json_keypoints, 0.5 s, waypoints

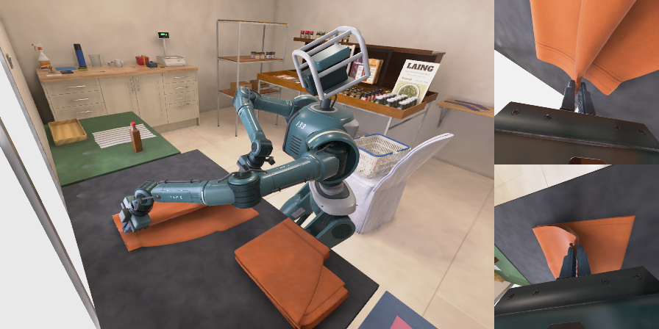R 330 84 911, 32 -21 -93, -60 71 -36, 4. L 720 302 859, 53 -11 -84, -57 69 -45, 7. Base. Camera 330 901 1487, -2 -86 -51, -100 -1 5
{"right": {"points": [292.0, 108.3, 1022.3, 337.6, 75.0, 915.7, 322.9, 92.3, 906.9]}, "left": {"points": [656.0, 314.7, 959.3, 712.2, 311.3, 852.5, 727.8, 292.4, 864.8]}, "base": [0.0, 0.0, 0.000]}

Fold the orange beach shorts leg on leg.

{"right": {"points": [265.1, 133.5, 975.1, 317.4, 99.0, 871.8, 301.6, 117.5, 861.1]}, "left": {"points": [645.4, 329.0, 938.3, 707.8, 317.8, 835.7, 720.9, 302.0, 848.2]}, "base": [0.0, 0.1, 0.000]}
